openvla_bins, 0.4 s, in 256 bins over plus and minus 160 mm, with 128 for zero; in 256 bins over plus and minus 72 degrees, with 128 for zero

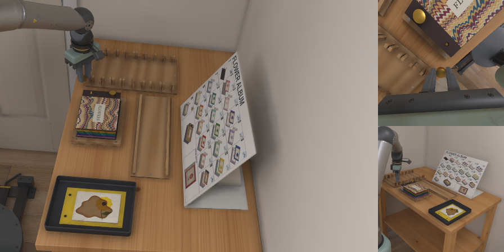R -355 -168 1504, -13 68 72, -64 50 -59, 21. Camera 1093, 13 -68 -72

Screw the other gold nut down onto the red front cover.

137 151 107 140 67 63 0
